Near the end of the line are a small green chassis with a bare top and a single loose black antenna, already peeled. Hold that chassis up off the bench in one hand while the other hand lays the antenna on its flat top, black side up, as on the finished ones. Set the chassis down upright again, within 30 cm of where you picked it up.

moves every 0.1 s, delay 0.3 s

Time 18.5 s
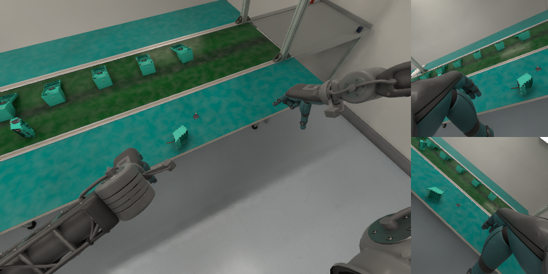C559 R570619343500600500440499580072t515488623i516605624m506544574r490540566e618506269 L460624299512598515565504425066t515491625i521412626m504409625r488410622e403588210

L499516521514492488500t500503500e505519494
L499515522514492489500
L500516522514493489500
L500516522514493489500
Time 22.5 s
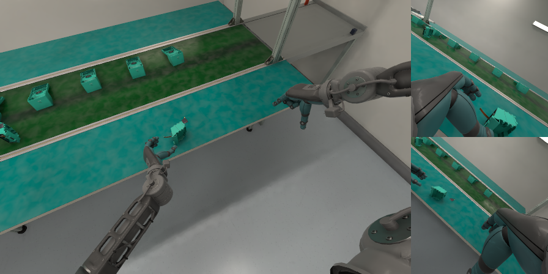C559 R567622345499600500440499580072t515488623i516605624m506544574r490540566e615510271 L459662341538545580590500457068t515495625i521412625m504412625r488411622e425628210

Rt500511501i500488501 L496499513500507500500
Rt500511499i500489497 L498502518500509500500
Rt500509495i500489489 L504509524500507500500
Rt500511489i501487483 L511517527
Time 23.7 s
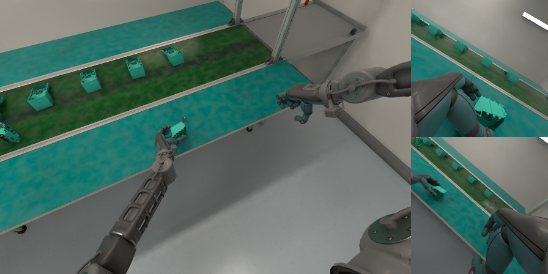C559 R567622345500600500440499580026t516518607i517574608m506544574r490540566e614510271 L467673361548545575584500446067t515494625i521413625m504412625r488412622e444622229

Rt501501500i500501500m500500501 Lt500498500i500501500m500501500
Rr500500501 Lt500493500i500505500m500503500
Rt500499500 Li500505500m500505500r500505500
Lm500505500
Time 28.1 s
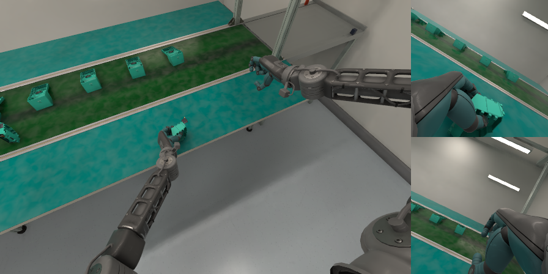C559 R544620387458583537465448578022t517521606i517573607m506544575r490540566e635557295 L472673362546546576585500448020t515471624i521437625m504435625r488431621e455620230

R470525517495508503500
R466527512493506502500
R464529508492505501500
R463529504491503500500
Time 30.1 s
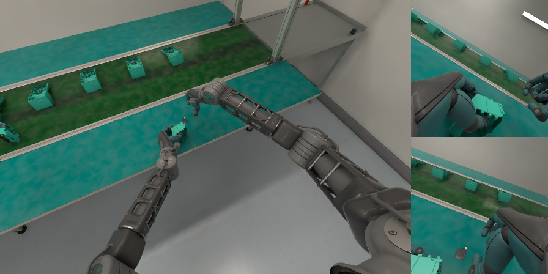C559 R480666384475596489459500591022t517521606i517573607m506544575r490540566e573620309 L469674364548546575585500447019t515471624i521437625m504435625r487431621e449621232

hold
hold
hold
R500504500 L500497500
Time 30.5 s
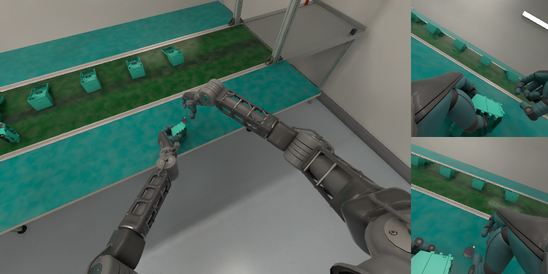C559 R477667381477596486456502590022t517521606i517573607m506544575r490540566e571620309 L469674364548546575585500447019t515471624i521437625m504435625r487431621e449621232

R500509500 L500492500
R499516499 L499483500
R499519500 L497477499
R500518500 L489472494e469495492
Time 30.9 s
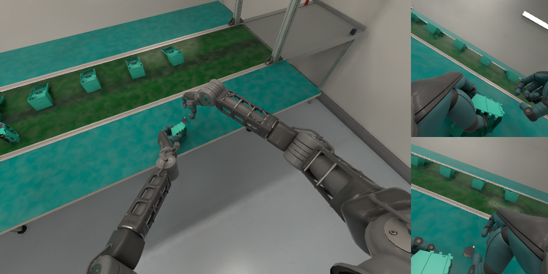C559 R477668381477596486456502590022t517521606i517573607m506544575r490540566e571620309 L469674364548546575585500447019t515471624i521437625m504435625r487431621e449621232

R500513500 L481472489e461494487
L470478482500499500500e457495481
R499502500 L463486478e459497476
L461491477e463497475
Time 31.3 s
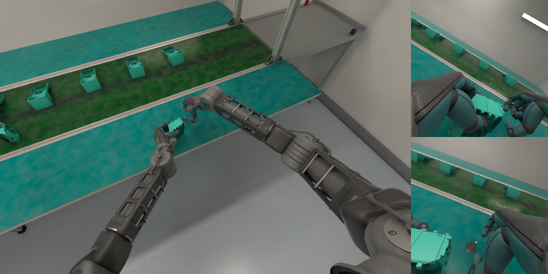C559 R477675381477596486456503590022t517521606i517573607m506544575r490540566e569622307 L466664362547546575585500447019t515471624i521437625m504435625r487431621e441620230

L464494479e469497476
L470496482e476497480
L476497486e482496484
L483497491e488497490
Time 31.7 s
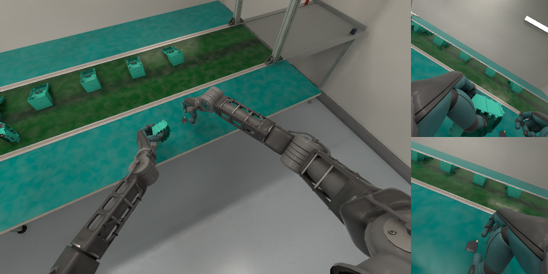C560 R480675380477596485454502589022t517521606i517573607m506544575r490540566e573621307 L455657352545546577586500449019t515471624i521437625m504435625r487431621e430617219

L489498495e492498494
L495499497500499500500e496499497
Lt500482494r500504499
hold
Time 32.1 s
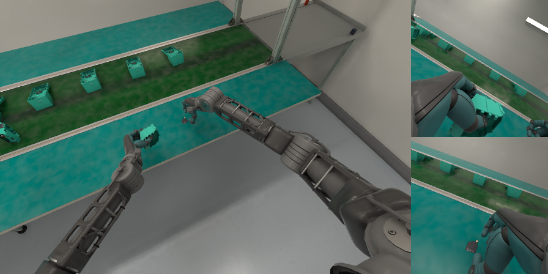C559 R477676381476596486456502590022t517521606i517573607m506544575r490540566e569622307 L442657348547546576585500448019t515471624i521437625m504435625r487431621e416617214

hold
R499502501
R498504502499499500500
R496508504
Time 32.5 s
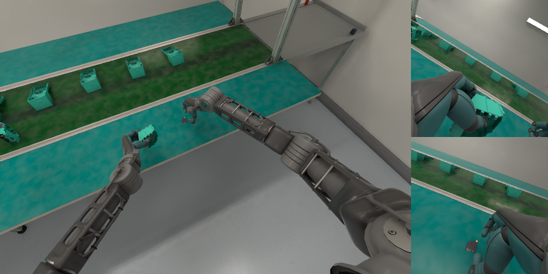C559 R477676381477596486456502590022t517521606i517573607m506544575r490540566e569622307 L441657348546546576586500448019t515471624i521438625m504435625r487432621e415617213

R494512506
R492516507
R491518507
R493518506
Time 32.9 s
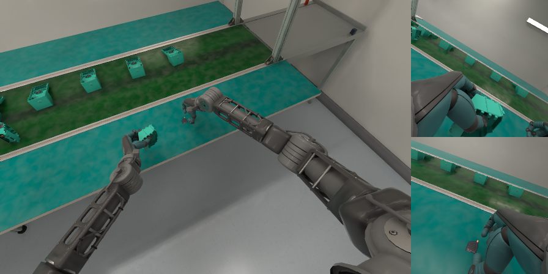C559 R476680383477596485455503589022t517521606i517573607m506544575r490540566e565622307 L441657348546546576586500448019t515471624i521438625m504435625r487432621e415617213

R496515505501500501500
R498512503
R500508501500500500500
hold
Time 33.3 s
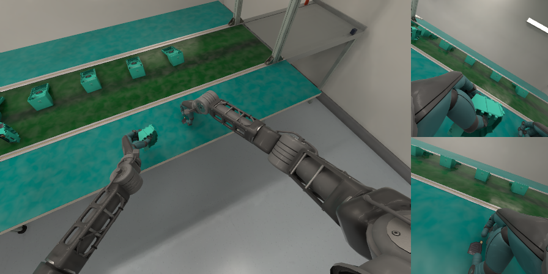C559 R473686385477596485455503589022t517521606i517573607m506544575r490540566e559622307 L441657348546546576586500448019t515471624i521438625m504435625r487432621e415617213

hold
hold
hold
R500501500
R500503500
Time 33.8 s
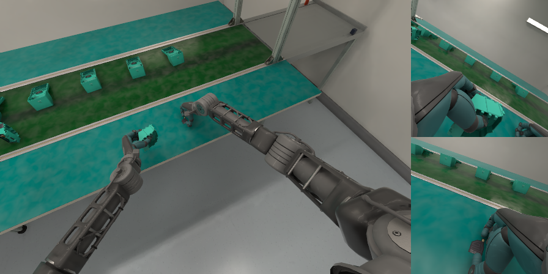C559 R472688385476596485455503589022t517521606i517573607m506544575r490540566e557622307 L441657348546546576586500448019t515471624i521438625m504435625r487432621e415617213

R500504500
R500504500
R500504500i500500501
R500505500
hold
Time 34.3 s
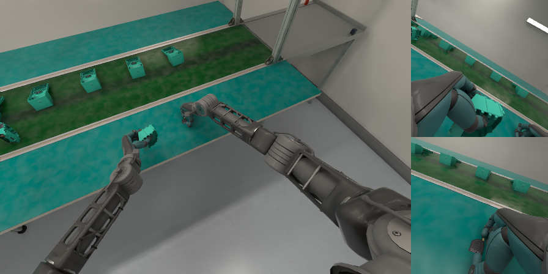C559 R472689385476596485455503589022t517521606i517572607m506544575r490540566e557622307 L441657348546546576586500448019t515471624i521438625m504435625r487432621e415617213

Rt499501501i499502502
hold
Ri499503502
Ri499504502
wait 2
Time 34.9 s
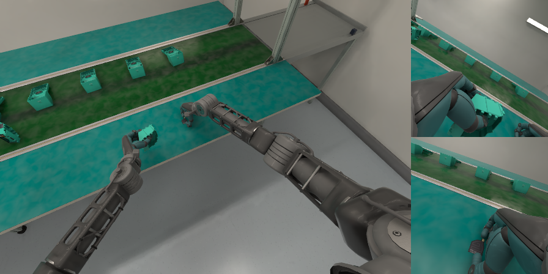C559 R472690386476596485455503589021t517521606i517571607m506544575r490540566e556622307 L441657348546546576586500448019t515471624i521438625m504435625r487432621e415617213

Rt498500501i499505502
R501504499t500505500i500496501
hold
hold
Rt500502499i500498499m500500499
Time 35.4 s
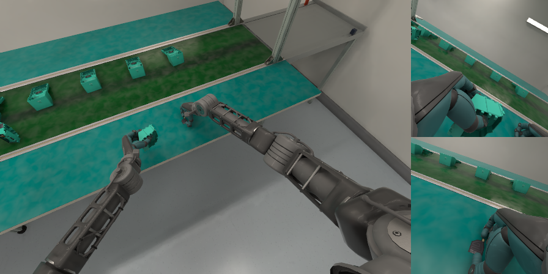C559 R472689386476596485455503589021t517522607i517572607m506544575r490540566e556622307 L441657348546546576586500448019t515471624i521438625m504435625r487432621e415617213

Rt500507498i501494498m500500497r500500498
R501505498t501512496i502490496r500500497
R501505498t501513496i502488495m500500497
Rt501514496i502487495m500500497r500500497
Rm500500497r500500497 Lt499482495m501507498r501504498
Rm500500497
